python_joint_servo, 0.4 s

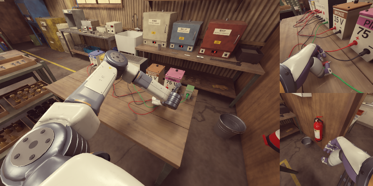R joints 113 67 -89 126 -116 95 -58, 525 -289 302, 42 28 -86, 55 -84 0, 22, tips 15 29 124, 21 65 126, 4 65 125, -12 66 122, -28 68 109. L joints 95 32 -123 100 -128 89 -3, 606 255 23, 50 1 -87, 1 -100 -1, 11, tips 17 -28 107, 17 -66 108, 7 -43 74, -10 -41 66, -22 -39 60. Torso joints 668. Base. Head 39 41. Camera 116 52 548, 59 47 -66, 62 -78 0
right.servo_j([1.967, 1.161, -1.548, 2.200, -2.018, 1.651, -1.014])
right.gripper.move(0.022)
right.move_thumb(0.015, 0.029, 0.124)
right.move_index(0.021, 0.065, 0.126)
right.move_middle(0.004, 0.065, 0.125)
right.move_ring(-0.012, 0.066, 0.122)
right.move_little(-0.028, 0.068, 0.109)
left.servo_j([1.667, 0.567, -2.148, 1.740, -2.233, 1.561, -0.048])
left.gripper.move(0.011)
left.move_thumb(0.017, -0.028, 0.107)
left.move_index(0.017, -0.066, 0.108)
left.move_middle(0.007, -0.043, 0.074)
left.move_ring(-0.010, -0.041, 0.066)
left.move_little(-0.022, -0.039, 0.060)
torso.move(0.668)
base.move(0.000, 0.000, 0.000)
head.move(0.674, 0.719)

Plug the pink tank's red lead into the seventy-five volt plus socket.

right.gripper.move(0.021)
right.move_thumb(0.015, 0.028, 0.124)
right.move_little(-0.027, 0.068, 0.109)
left.servo_j([1.620, 0.565, -2.167, 1.752, -2.274, 1.553, 0.003])
left.gripper.move(0.010)
left.move_thumb(0.017, -0.031, 0.107)
left.move_index(0.017, -0.063, 0.108)
left.move_ring(-0.010, -0.041, 0.065)
left.move_little(-0.022, -0.040, 0.060)
